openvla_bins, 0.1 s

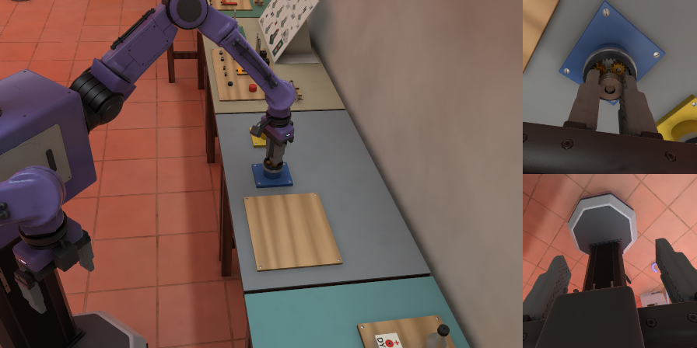R -342 188 836, -7 75 65, -53 53 -66, 94. L 38 -52 1417, -6 75 65, -59 -56 59, 24. Camera 956, 7 -75 -65

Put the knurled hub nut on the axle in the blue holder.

128 128 128 128 128 128 255 128 128 128 126 159 157 38
